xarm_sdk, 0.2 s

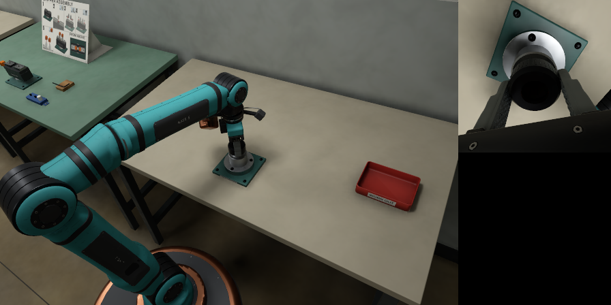R 480 -41 103, -1 0 -100, -71 -70 1, 57. Camera -106 -589 881, 50 50 -71, 62 -78 -11
arm.set_servo_cartesian([479.9, -41.2, 103.3, 179.6, 0.2, -45.2])
arm.set_gripper_position(444)

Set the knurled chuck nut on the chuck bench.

arm.set_servo_cartesian([481.8, -40.9, 135.3, 179.6, 0.2, -45.2])
arm.set_gripper_position(367)
